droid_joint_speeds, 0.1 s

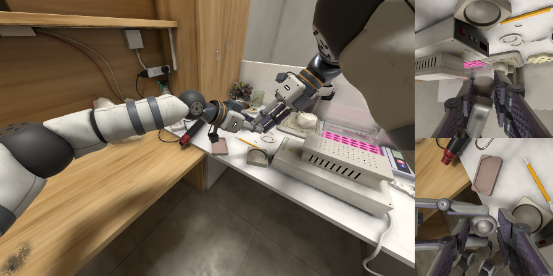R joints 150 -16 -51 84 76 -91 117, 502 -227 922, 16 51 -85, 23 -85 -47, 36. L joints 111 8 93 79 -83 -31 -9, 500 -207 912, 22 -85 -47, 97 26 -1, 26. Torso joints 384. Camera 147 -10 1157, 78 -10 -61, -12 -99 0

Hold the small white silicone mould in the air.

[-0.05, 0.03, -0.02, -0.17, -0.09, -0.07, 0.12, 0.64, 0.00, 0.00, 0.00, 0.00, 0.00, 0.00, 0.00, 0.82, 0.000]
